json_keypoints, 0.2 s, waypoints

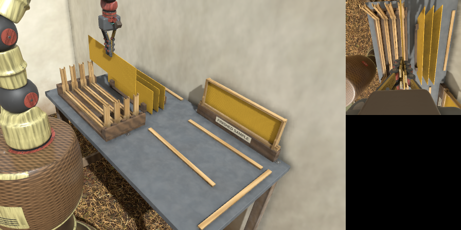R 559 -128 312, 2 3 -100, 80 -60 0, 2. Base. Camera -699 -638 895, 81 11 -58, 19 -98 8
{"arm": {"points": [555.9, -131.7, 431.5, 550.0, -121.7, 311.6, 567.1, -134.7, 311.6]}, "base": [0.0, 0.0, 0.000]}

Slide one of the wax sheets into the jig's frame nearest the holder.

{"arm": {"points": [556.6, -131.1, 425.6, 550.6, -122.1, 305.6, 566.5, -134.2, 305.6]}, "base": [-0.1, 0.0, 0.000]}
